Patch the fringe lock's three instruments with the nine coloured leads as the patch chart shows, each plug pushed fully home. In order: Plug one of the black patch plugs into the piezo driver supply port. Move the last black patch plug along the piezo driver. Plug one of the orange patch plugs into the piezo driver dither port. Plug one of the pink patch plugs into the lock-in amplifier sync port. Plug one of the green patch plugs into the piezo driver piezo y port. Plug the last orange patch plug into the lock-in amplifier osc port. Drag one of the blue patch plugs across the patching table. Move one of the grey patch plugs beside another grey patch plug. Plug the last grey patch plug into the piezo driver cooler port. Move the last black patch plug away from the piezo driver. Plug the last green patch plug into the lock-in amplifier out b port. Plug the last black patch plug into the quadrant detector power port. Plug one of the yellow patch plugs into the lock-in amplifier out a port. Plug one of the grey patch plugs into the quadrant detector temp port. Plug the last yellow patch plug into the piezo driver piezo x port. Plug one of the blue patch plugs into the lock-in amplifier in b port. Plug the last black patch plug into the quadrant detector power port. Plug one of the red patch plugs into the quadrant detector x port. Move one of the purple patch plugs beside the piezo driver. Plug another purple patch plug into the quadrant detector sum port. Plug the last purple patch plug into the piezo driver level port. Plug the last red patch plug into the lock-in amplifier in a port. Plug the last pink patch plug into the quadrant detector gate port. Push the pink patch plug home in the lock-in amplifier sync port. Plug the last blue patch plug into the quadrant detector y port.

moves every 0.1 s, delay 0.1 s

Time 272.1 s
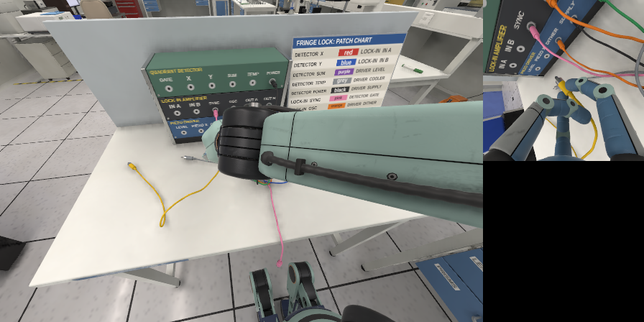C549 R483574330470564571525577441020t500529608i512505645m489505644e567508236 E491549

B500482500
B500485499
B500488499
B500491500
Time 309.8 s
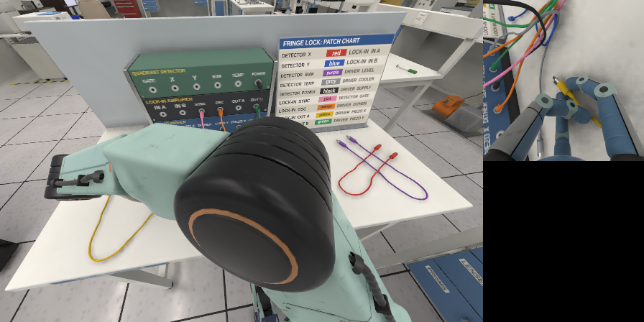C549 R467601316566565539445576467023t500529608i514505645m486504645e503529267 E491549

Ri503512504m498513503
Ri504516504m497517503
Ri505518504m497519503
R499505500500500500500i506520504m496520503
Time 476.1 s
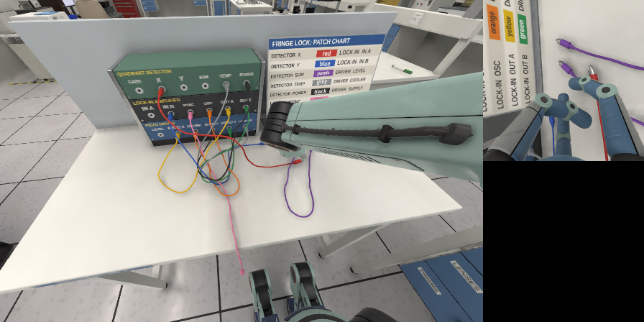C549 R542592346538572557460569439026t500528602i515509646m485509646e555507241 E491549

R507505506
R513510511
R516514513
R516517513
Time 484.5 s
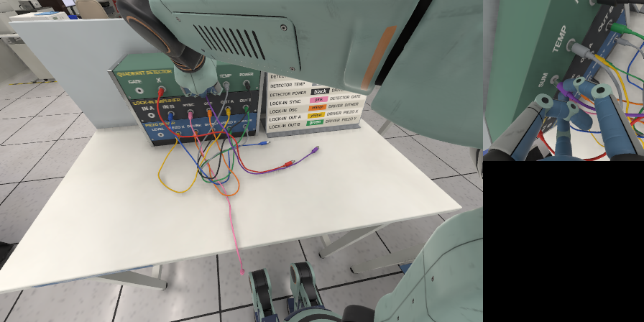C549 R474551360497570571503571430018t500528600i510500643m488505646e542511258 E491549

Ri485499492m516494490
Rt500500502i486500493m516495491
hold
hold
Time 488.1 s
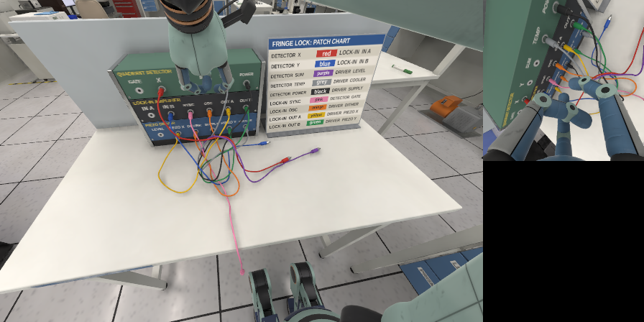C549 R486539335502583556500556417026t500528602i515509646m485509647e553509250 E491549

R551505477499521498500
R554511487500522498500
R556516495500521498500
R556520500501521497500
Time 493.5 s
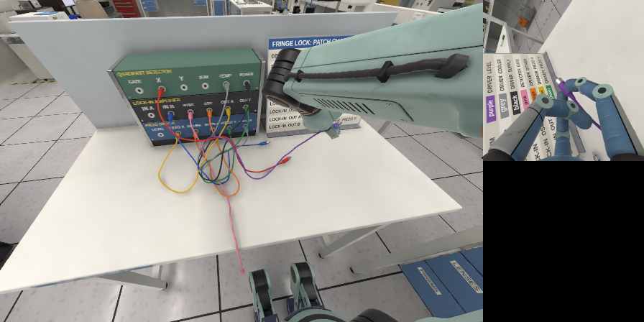C549 R564564343573559534447580473019t500528601i511505645m488505645e553507243 E491549

R501456485503502493500
R501455486503501493500
R501455488503500492500
R501455489503500491500
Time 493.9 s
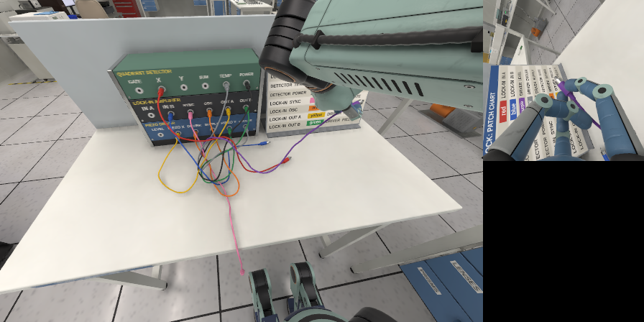C549 R565544336579550537455587478019t500528601i511505645m488505645e557507237 E491549

R500456490503499491500
R500456491503499491500
R500455490503500491500
R500454491503501491500
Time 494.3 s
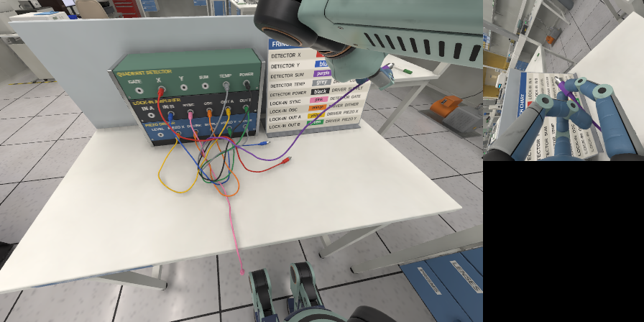C549 R565524332584538539467592481019t500528602i511505645m488505645e561507235 E491549

R500454492504502492500
R501456492504502493500
R501458492503503494500
R500462493502503495500
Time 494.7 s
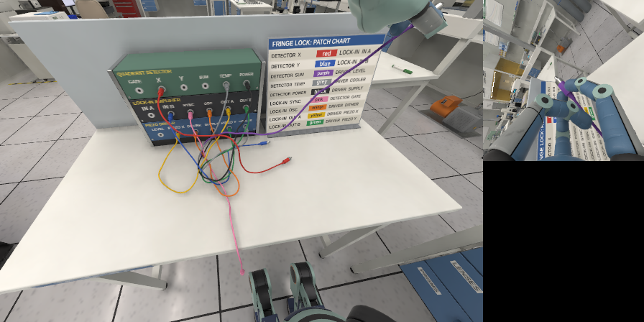C549 R565504328588528538475596487019t500528601i511505645m488505645e562507237 E491549

R499466494502503495500
R500471495503503496500
R500476496502503498500
R500481497501503498500
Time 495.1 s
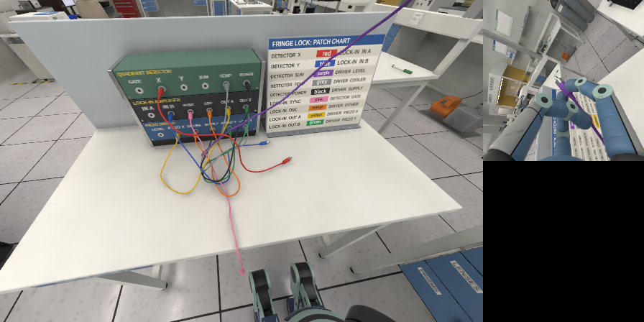C549 R565491325590524535478597491019t500528602i511505645m488505645e560507240 E491549

R500486498501502498500
R500493499
R501497500
hold
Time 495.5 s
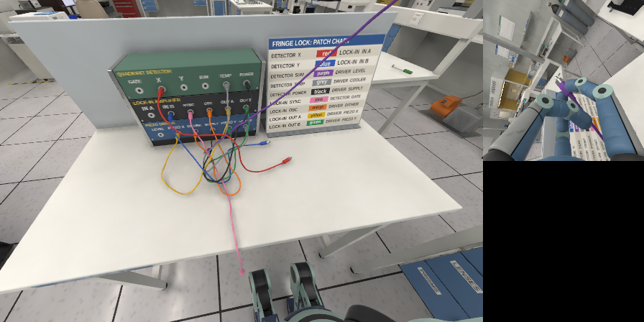C549 R565487325591522534480598492019t500528601i511505645m488505645e559507242 E491549

hold
hold
hold
hold
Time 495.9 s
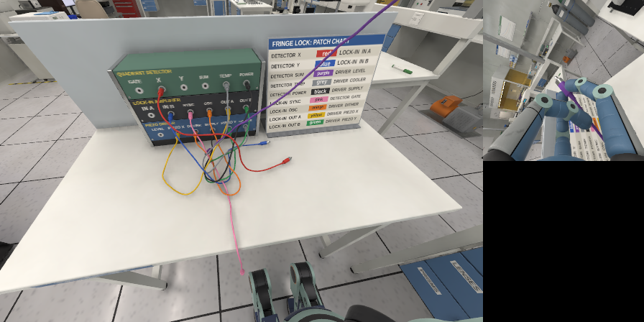C549 R565487325591522534480598492019t500528601i511505645m488505645e559507242 E491549

hold
hold
hold
hold
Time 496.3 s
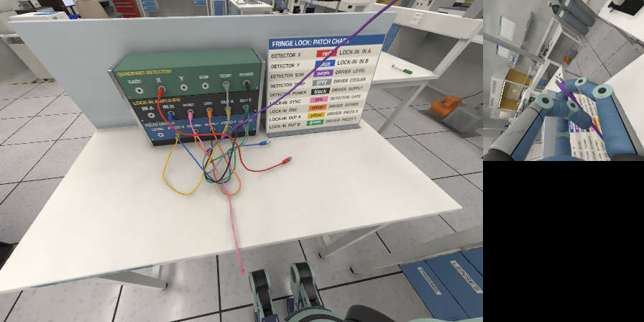C549 R565487325591522534480598492019t500528602i511505645m488505645e559507242 E491549

hold
hold
hold
hold
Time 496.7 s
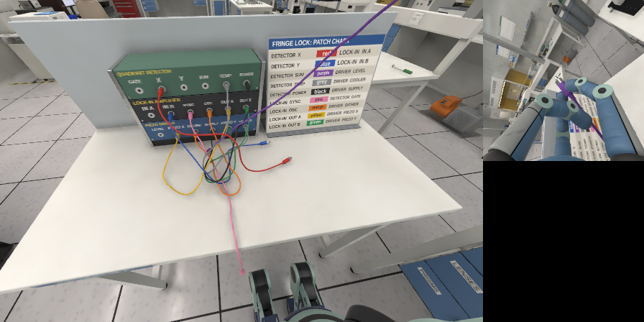C549 R565487325591522534480598492019t500528601i511505645m488505645e559507242 E491549

R501494499500499500500
R502488498501498499500
R502483498501497499500
R503480498501497499500
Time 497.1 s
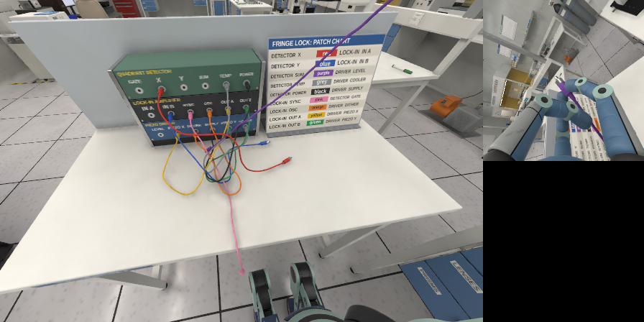C549 R566483324591521537481598492019t500528602i511505645m488505645e560507241 E491549

R503478498501497498500
R503478497501497498500
R503479497501497498500
R503479498501498498500
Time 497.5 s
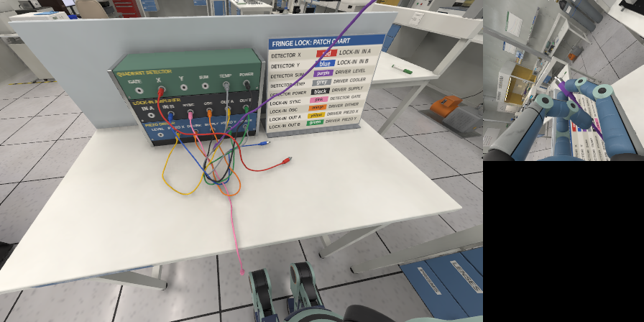C549 R567473323589519541483598492019t500528601i511505645m488505645e560508242 E491549

R503479498501498498500
R503479498501498498500
R503481498501498498500
R502486499501499498500
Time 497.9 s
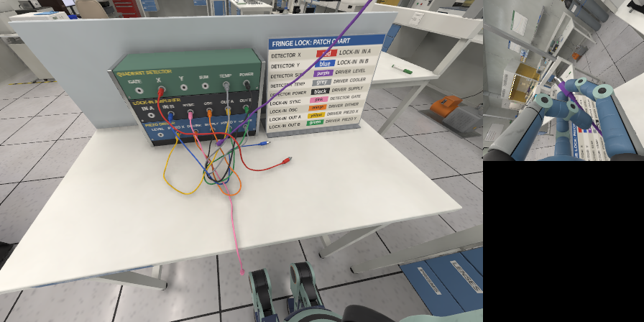C549 R568464323588516544485599493019t500528601i511505645m488505645e559508244 E491549

R501493499
hold
hold
hold
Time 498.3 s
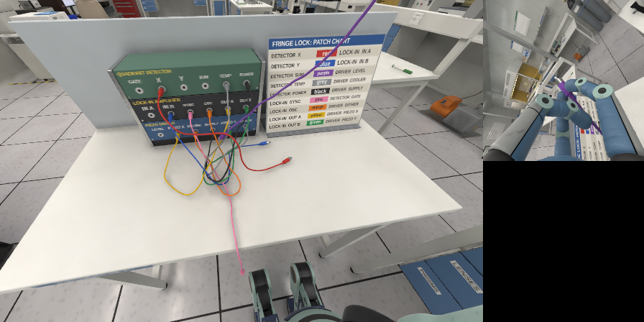C549 R568462322588515544486599494019t500528602i511505645m488505645e558508244 E491549

hold
hold
hold
hold
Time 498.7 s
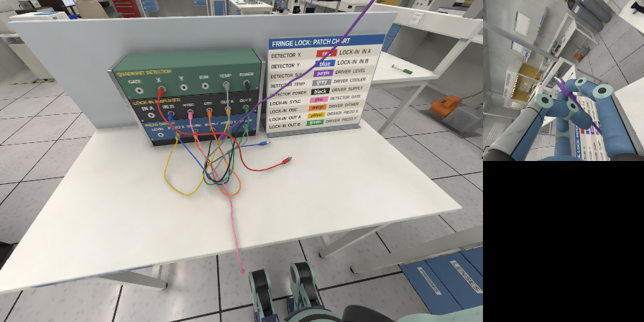C549 R568462322589515544487599494019t500528601i511505645m488505645e558508244 E491549

hold
hold
hold
hold
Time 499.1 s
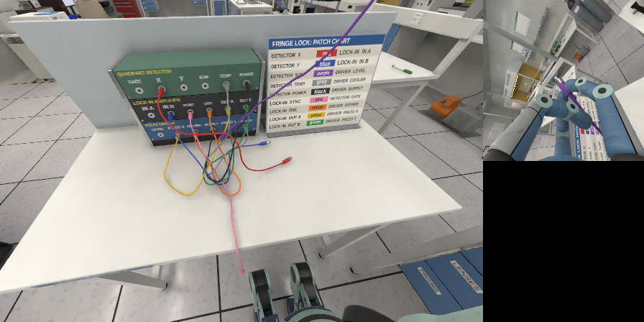C549 R568462322589515544487599494019t500528602i511505645m488505645e558508244 E491549

R505497499
R510494497500499499500
R513493496501499498500
R514493496501499498500
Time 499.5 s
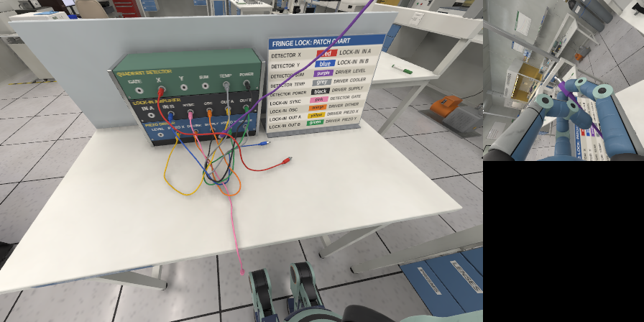C549 R572460322588513545488599494019t500528601i511505645m488505645e560508242 E491549

R514493496501499498500
R514493496
R514492495501499499500
R514493495501498498500
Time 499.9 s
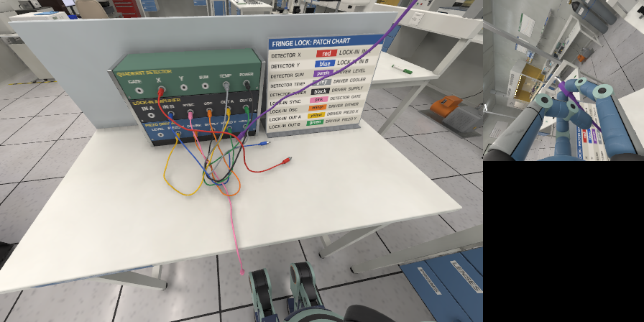C549 R578457320588511546490599495019t500528601i511505645m488505645e563507238 E491549

R514493496501499498500
R514493496501499498500
R512493497501499498500
R511494496501499498500
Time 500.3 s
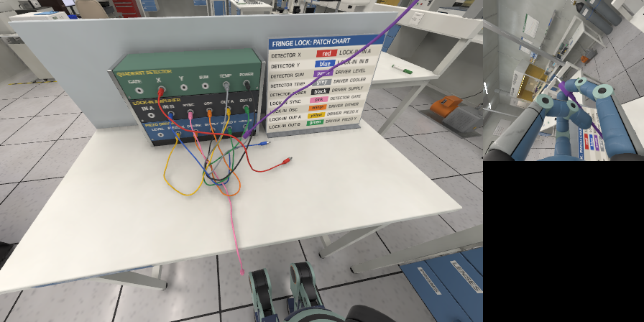C549 R584454318588508548493600496019t500528602i511505645m488505645e564507234 E491549

R506496498
R502499499
hold
hold
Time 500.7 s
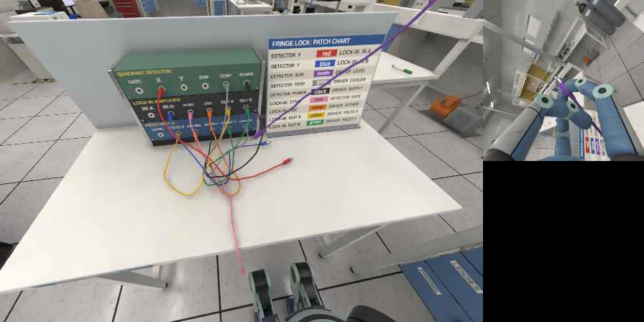C549 R586453318587506548494600497019t500528601i511505645m488505645e565507232 E491549

hold
hold
hold
hold
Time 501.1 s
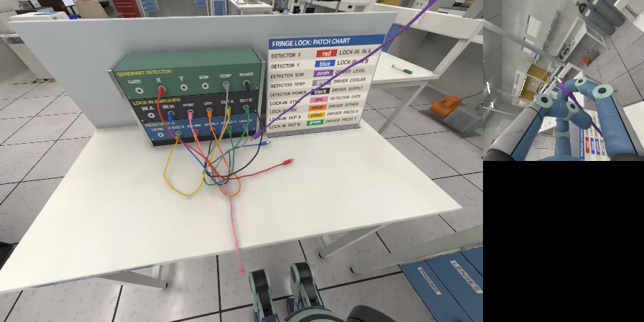C549 R586453318587507548494600497019t500528602i511505645m488505645e565507232 E491549

hold
hold
hold
hold
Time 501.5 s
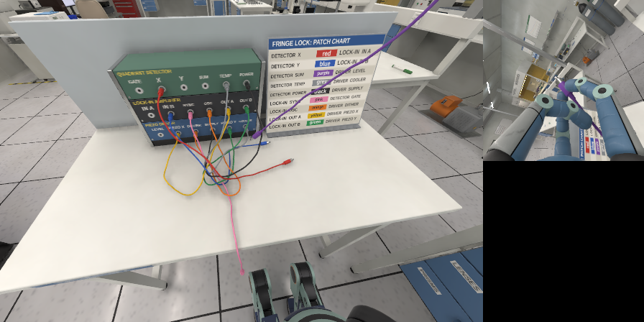C549 R586453318587507548494600497019t500528601i511505645m488505645e565507232 E491549

hold
hold
hold
R504498496500501500500
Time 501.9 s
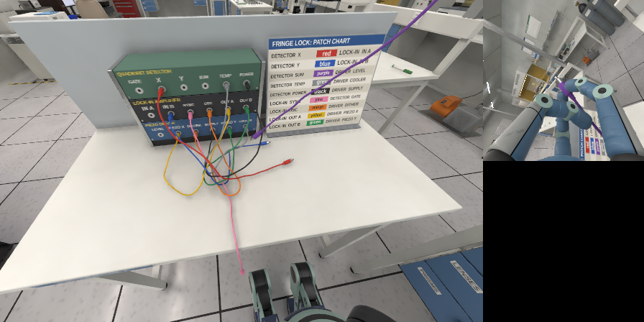C549 R586453318587507548494600497019t500528601i511505645m488505645e565507232 E491549

R508496492
R510494490500501500500
R511494489500501500500
R511494489500502500500
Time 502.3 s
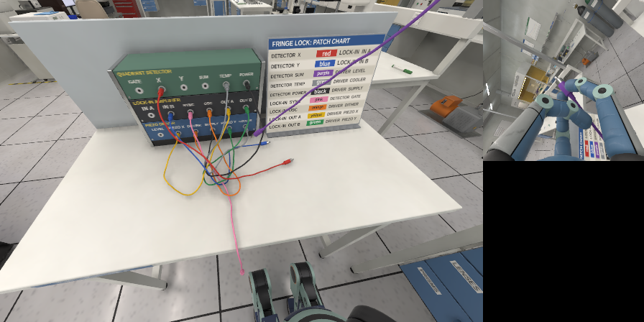C549 R590451314588507547494600497019t500528602i511505645m488505645e565507230 E491549

R511494489501502499500
R510494490
R509495490
R505497494500501500500
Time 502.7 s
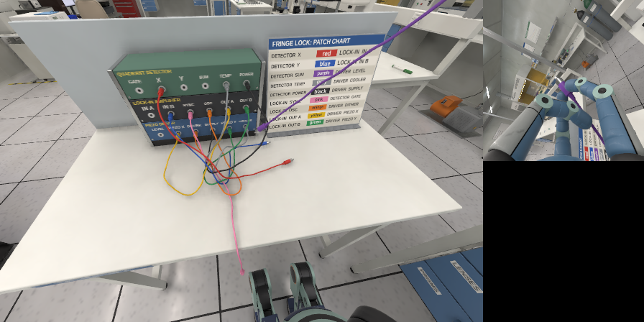C549 R594449309589505545495600498019t500528601i511505645m488505645e566507226 E491549

hold
hold
hold
hold
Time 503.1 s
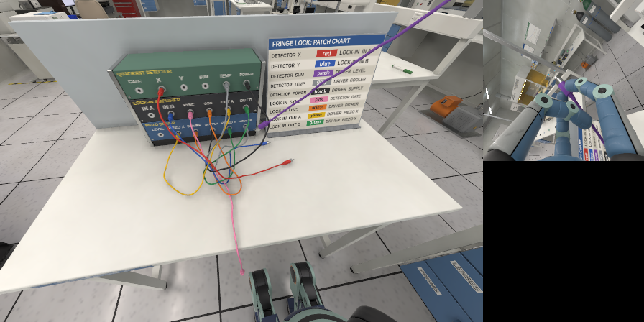C549 R595448309589505544495600498019t500528602i511505645m488505645e565507226 E491549

hold
hold
hold
hold
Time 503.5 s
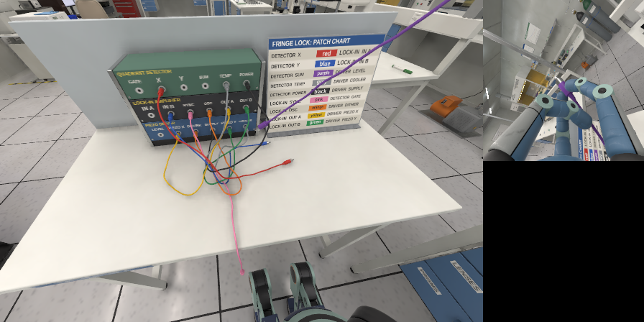C549 R595448309589505544495600498019t500528601i511505645m488505645e565507226 E491549

hold
hold
hold
hold
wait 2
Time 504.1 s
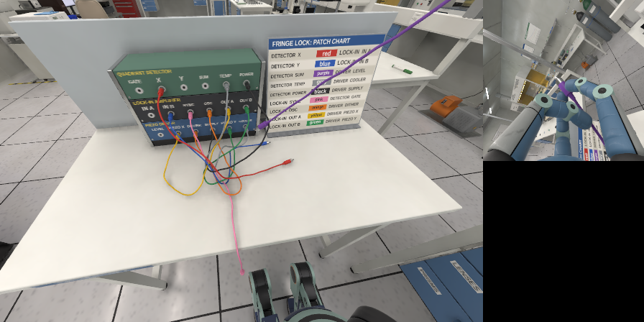C549 R595448309589505544495600498019t500528602i511505645m488505645e565507226 E491549

hold
hold
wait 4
B500503500
B500509500
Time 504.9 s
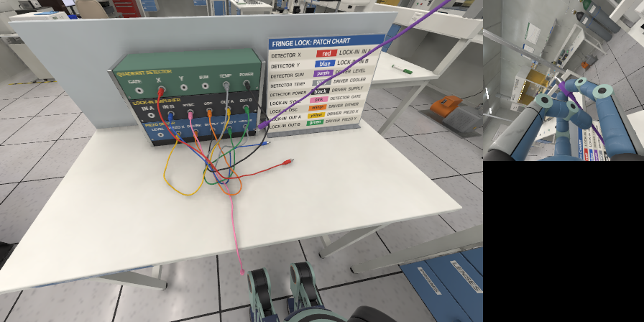C549 R595448309589505544495600498019t500528601i511505645m488505645e565507226 E491549

B500516500
B500523500
B500528500
B500532500
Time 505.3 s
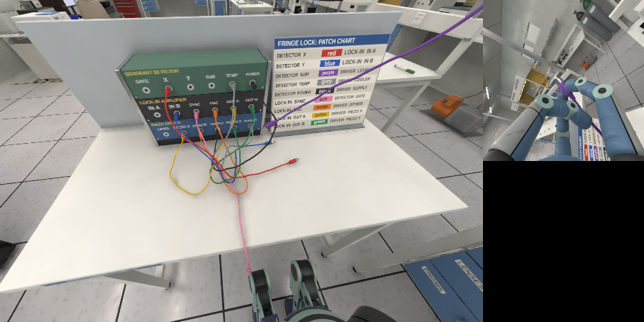C549 R595449309589506544495600498019t500528602i511505645m488505645e563507226 E491549

B500532500
B500531500
B500528500
B500523500
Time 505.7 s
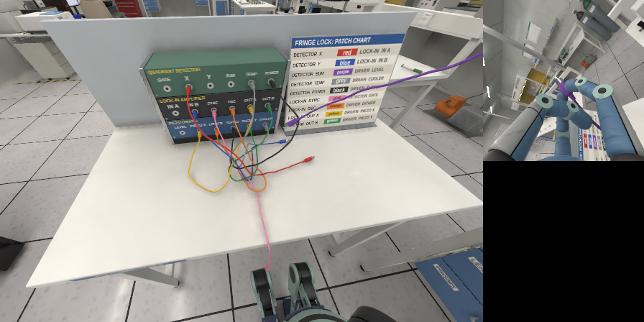C549 R595448309589505544495600498019t500528601i511505645m488505645e564507226 E491549

B500517500
B500510500
hold
hold
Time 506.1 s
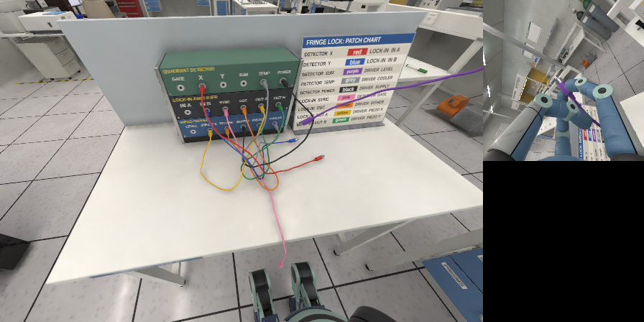C549 R594448309589505544495600498019t500528602i511505645m488505645e566507226 E491549

hold
hold
hold
hold
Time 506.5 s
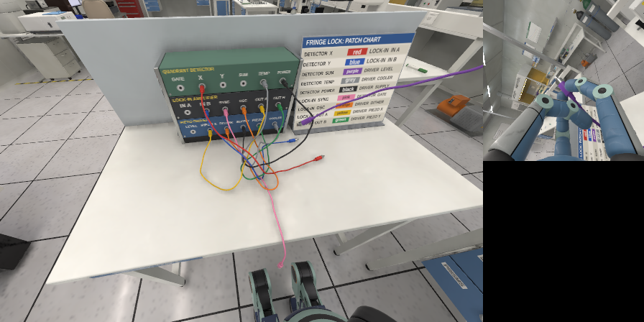C549 R595448309589505544495600498019t500528601i511505645m488505645e565507226 E491549

hold
hold
R497495503504499498500
R493490505508497496500
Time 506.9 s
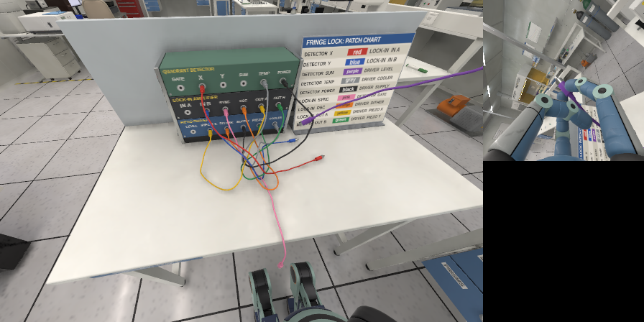C549 R594448309589505544495600498019t500528601i511505645m488505645e566507226 E491549

R489486508511495494500
R487482510513493493500
R483478512516490492500
R480476512518488491500
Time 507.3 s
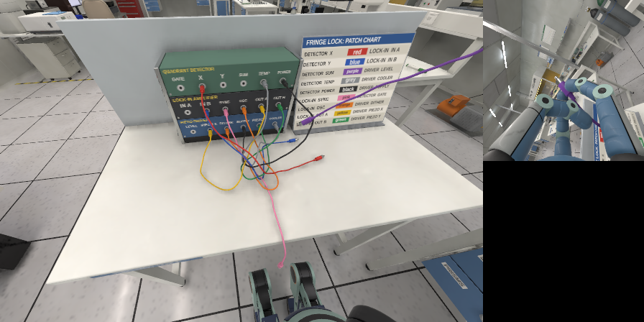C549 R589441313585489552504599516019t500528602i511505645m488505645e570508227 E491549

R476476512519486490500
R471476512518484490500
R468479511517483490500
R465481509516481490500
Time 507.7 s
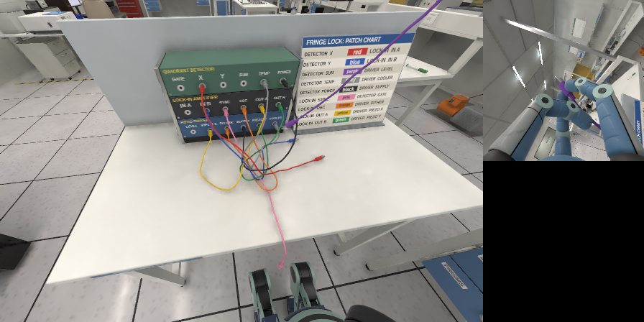C549 R577430318569463562510590543019t500528601i511505645m488505645e574509226 E491549

R461484507514480491500
R460486505513479491500
R459490504511479491500
R458494502509480491500
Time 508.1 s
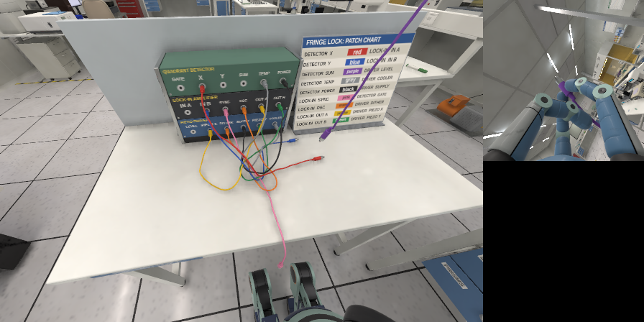C549 R560423322544442569505578563019t500528602i511505645m488505645e578510224 E491549

R458497500507480492500
R458499499506479492500
R458502497505479492500
R458506496503480492500
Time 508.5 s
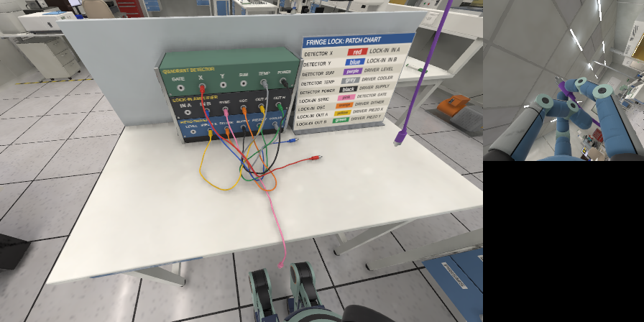C549 R541421322515431571493571570019t500528601i511505645m488505645e582511224 E491549

R459508495502480492500
R462509494501482493500
R467509494500485493500
R473507496500487494500
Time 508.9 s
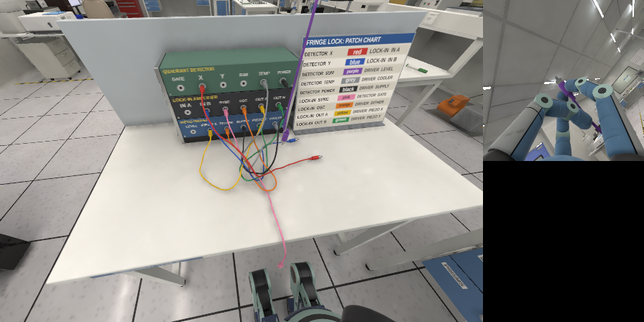C549 R522425319489430570481571568019t500528601i511505645m488505645e585512224 E491549

R480505496500490496500
R484504497499493497500
R492502499500496498500
hold
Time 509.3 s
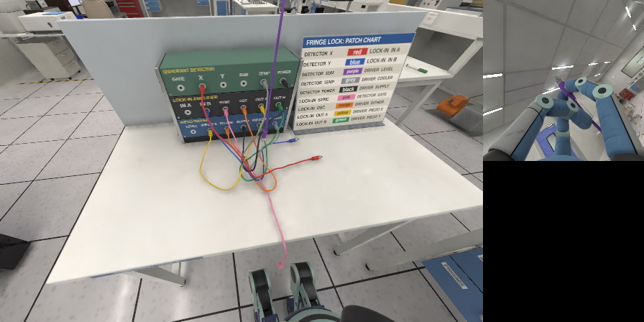C549 R514427318476431568476573564019t500528602i511505645m488505645e585513224 E491549

R500500499
hold
hold
hold
